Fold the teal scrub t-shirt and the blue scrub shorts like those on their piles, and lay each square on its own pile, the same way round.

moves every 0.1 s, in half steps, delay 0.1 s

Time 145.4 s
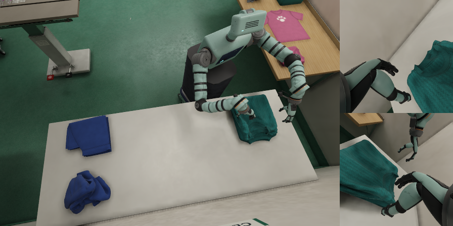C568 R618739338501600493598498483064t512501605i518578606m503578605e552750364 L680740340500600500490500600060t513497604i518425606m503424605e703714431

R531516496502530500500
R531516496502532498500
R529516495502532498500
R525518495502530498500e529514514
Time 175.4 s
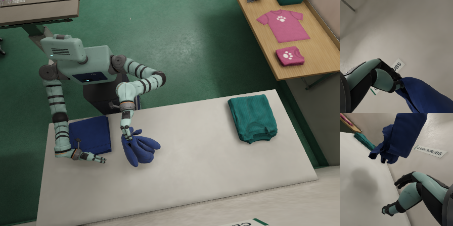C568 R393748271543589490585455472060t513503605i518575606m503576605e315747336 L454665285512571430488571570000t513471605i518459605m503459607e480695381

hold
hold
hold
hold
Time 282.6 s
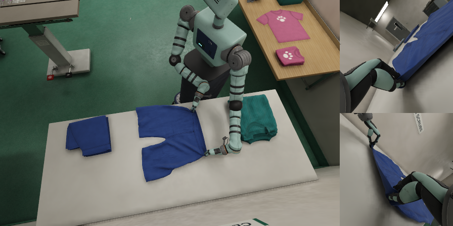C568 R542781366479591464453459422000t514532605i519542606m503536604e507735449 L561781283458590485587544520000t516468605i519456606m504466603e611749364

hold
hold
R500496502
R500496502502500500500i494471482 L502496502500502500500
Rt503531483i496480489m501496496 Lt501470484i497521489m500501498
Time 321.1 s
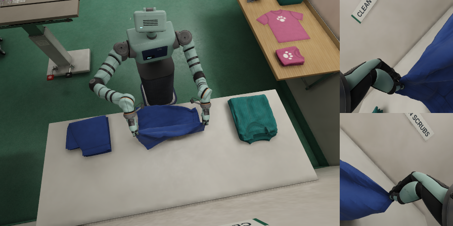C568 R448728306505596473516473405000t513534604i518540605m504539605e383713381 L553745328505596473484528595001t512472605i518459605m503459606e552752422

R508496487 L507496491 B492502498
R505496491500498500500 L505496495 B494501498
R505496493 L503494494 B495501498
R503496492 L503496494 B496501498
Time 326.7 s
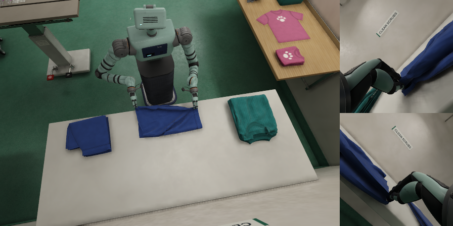C568 R432779373511577437514436424000t513534604i518540605m504539605e355771445 L545779371511577437486564576001t512472605i518459605m503459607e550790483

R499500506 L500500504498500500500
hold
hold
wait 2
R500498502t505536477i495475484m501488492 L500496498
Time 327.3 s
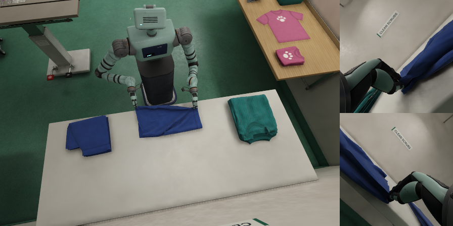C568 R432780373512577437514436425000t513534604i518540605m504539605e354771446 L545780372511577437486564575001t512472605i518459605m503459607e550790484

Rt503522489i498488493m500499497 L500496496
R500498500t500497499i500509500m500515500 L500498496
Rt500481500i500522501m500520501 L500498496
R500498502t501477501i500521500m500524501 L501496494
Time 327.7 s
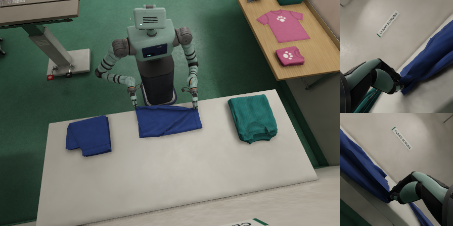C568 R432780373512577437514436425000t512535603i518545605m503546604e354771446 L545780371511577437486564575001t512472605i518459605m503459607e549790483

Rt501481500i499518499 L500496496
R500498502t500492500i500507499m500507500 L502496498
Rt500498500i500501500m500501500
Rt500501500
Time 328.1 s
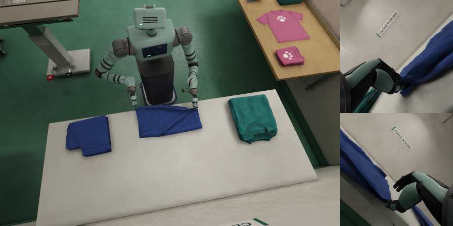C568 R432780373512577437514436425038t513514604i518565605m503565605e354771446 L545780369511577437486564575001t512472605i518459605m503459607e550790482

Rt500501500
hold
R500496502 L500498502
R488492497496500500500
R475486491494500499500
R474478483
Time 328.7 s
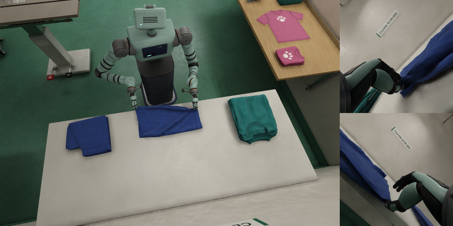C568 R431779372512576436514435425036t513515604i518563605m503564605e353770447 L545780369511577437486564575001t512472605i518459605m503459607e550790482

R481472472502500500500
R492470449510500501500e497474443
R502470430516500504500e510474419
R513474423520500504500e523480412
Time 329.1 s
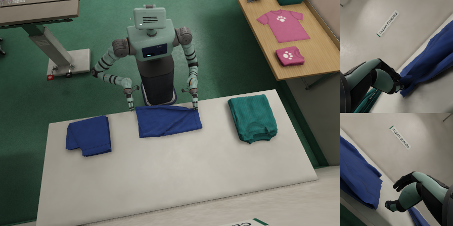C568 R426775365512577438514437424036t513515604i518563605m503564605e350764441 L545780370511577437486564575001t512472605i518459605m503459607e550790482

R519478426522500505500e533482413
R525484430524500505500e539480414
R528488435528500505500
R532488435530500506500
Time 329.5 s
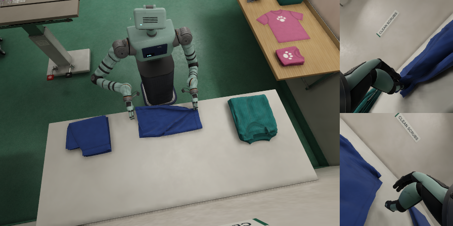C568 R430771348509587451516451414036t513515604i518563605m503564605e357759421 L545780369511577437486564575001t512472605i518459605m503459607e550790482

R534490434530500504500
R538492434530500504500
R542492437530500506500
R543492443526500505500
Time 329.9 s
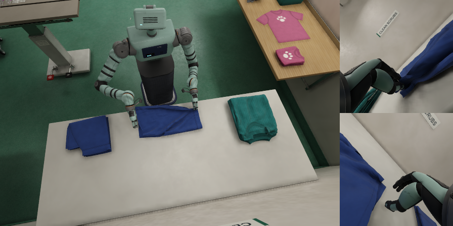C568 R439770332504597476517476405036t513515604i518563605m503564605e374753400 L545780369511577437486564575001t512472605i518459605m503459607e550790482

R544494451522500503500
R539496460520500502500
R530496471514500504500
R516496486506500501500
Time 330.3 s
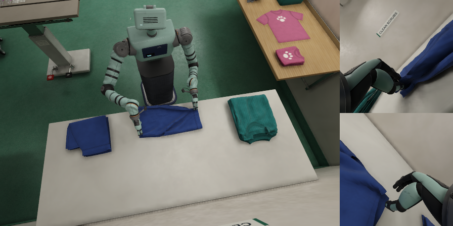C568 R448769321501600493518493402036t513515604i518563605m503564605e388748391 L545780369511577437486564575001t512472605i518459605m503459607e550790482

hold
hold
hold
R500498502
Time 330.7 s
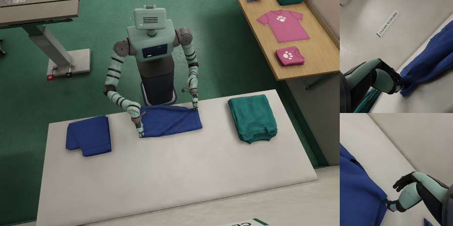C568 R449769320501600495518495402036t513515604i518563605m503564605e389748391 L545780369511577437486564575001t512472605i518459605m503459607e550790482

hold
R500500502
hold
hold
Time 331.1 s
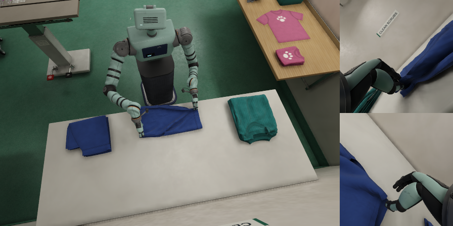C568 R449770320501600495518494402036t513515604i518563605m503564605e389748391 L545780369511577437486564575001t512472605i518459605m503459607e550790482

R500496502
hold
R500498502
R502504500502500500500
R506510499
R508516497502500502500
R508520497504500502500
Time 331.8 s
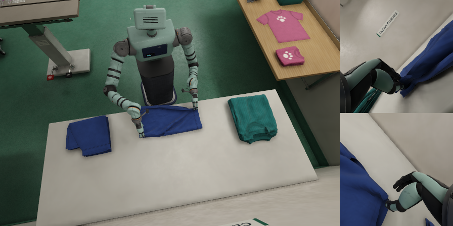C568 R450772320501600496518495402036t513515604i518563605m503564605e390749391 L545780369511577437486564575001t512472605i518459605m503459607e550790482

R508524499504500500500
R504524500
R502522500502500500500
R502520502
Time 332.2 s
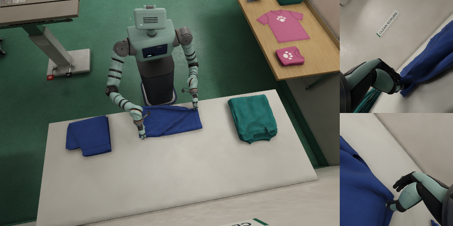C568 R451777319500600498518498402036t513515604i518563605m503564605e392750391 L545780369511577437486564575001t512472605i518459605m503459607e550790482

R502516502502500500500
R500510502
hold
hold
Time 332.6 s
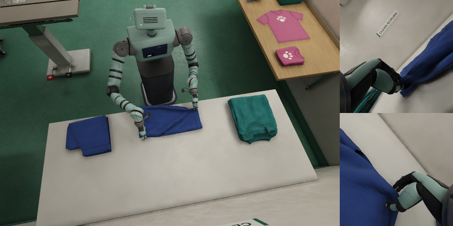C568 R451782319500600500518500402036t513515604i518563605m503564605e393752391 L545780369511577437486564575001t512472605i518459605m503459607e550790482

hold
hold
hold
R500494502
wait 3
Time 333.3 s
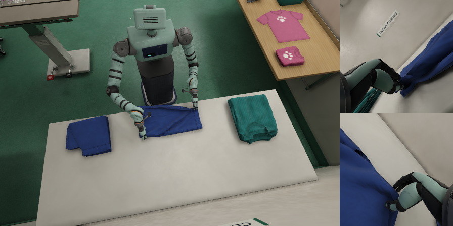C568 R451781319500600500518500402036t513515604i518563605m503564605e393752391 L545780369511577437486564575001t512472605i518459605m503459607e550790482

Rt500504500i500495500m500495500
hold
Rt500504500i500495500m500495500
Rt500504500i500495500m500495500
Ri500495500m500495500
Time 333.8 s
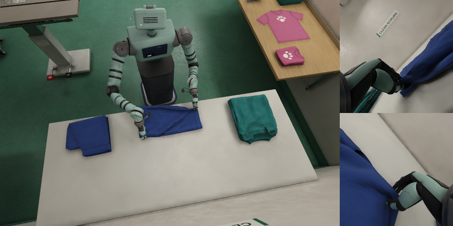C568 R451781319500600500518500402027t513519604i518558605m503559605e393752391 L545780369511577437486564575001t512472605i518459605m503459607e550790482

Rt500503500i500495500m500495500
Rt500504500i500495500m500495500
Ri500495500m500495500
Rt500504500i500495500m500495500
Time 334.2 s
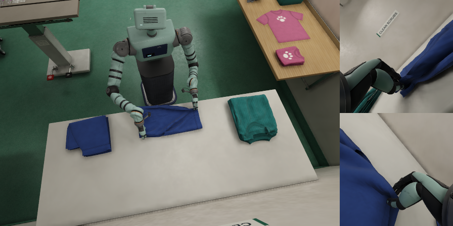C568 R451782319500600500518500402016t513523604i518551605m503552605e393752391 L545780369511577437486564575001t512472605i518459605m503459607e550790482

Rt500504500i500495500m500495500
Rt499504500i500495500m500495500
Rt499504500i500494500m500495500
Rt500504500i500494500m500495500
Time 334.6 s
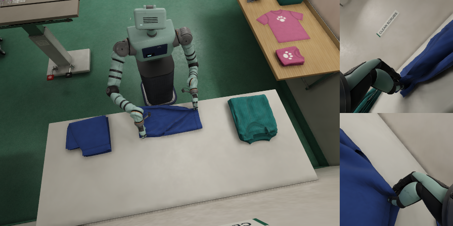C568 R451782319500600500518500402007t513527604i518546606m503547605e393752391 L545780369511577437486564575001t512472605i518459605m503459607e550790482

Rt500504500i500494499m500495500
Rt500505500i500494498m500494500
Rt500505500m500495500
Rt500507500
